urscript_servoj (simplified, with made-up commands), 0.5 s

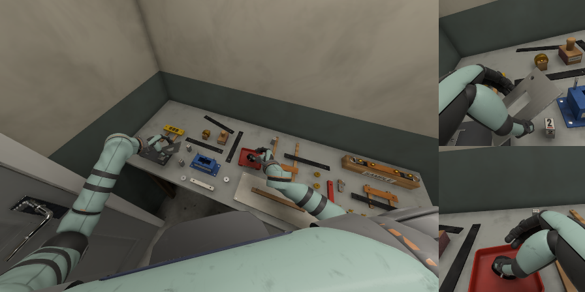R joints -8 39 -29 121 -5 -66 145, 397 -251 74, 62 43 -65, 57 -82 0, 28, tips 12 18 104, 17 59 105, 3 60 105. L joints 20 27 -18 100 70 -75 44, 473 126 111, -12 -48 -87, -97 24 0, 51, tips 12 -7 104, 17 -71 105, 4 -71 105. Torso joints 373. Base. Head -12 53. Camera 75 -15 644, 57 -12 -81, -20 -98 0
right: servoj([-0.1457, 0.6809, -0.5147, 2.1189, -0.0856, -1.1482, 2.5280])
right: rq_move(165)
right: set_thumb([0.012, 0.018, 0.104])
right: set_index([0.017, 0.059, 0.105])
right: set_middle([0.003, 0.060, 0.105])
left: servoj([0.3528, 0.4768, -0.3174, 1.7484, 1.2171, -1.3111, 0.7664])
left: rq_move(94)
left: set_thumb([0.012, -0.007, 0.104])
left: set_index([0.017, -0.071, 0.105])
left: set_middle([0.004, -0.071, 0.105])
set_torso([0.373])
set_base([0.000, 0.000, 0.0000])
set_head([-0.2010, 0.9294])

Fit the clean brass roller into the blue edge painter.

right: servoj([0.1497, 0.6012, -0.5151, 2.1693, 0.3904, -1.6784, 2.3012])
right: rq_move(164)
right: set_thumb([0.013, 0.018, 0.104])
right: set_index([0.018, 0.060, 0.105])
left: servoj([0.3527, 0.4769, -0.3171, 1.7474, 1.2176, -1.3105, 0.7652])
left: rq_move(142)
left: set_thumb([0.014, -0.027, 0.102])
left: set_index([0.018, -0.059, 0.104])
left: set_middle([0.004, -0.063, 0.104])
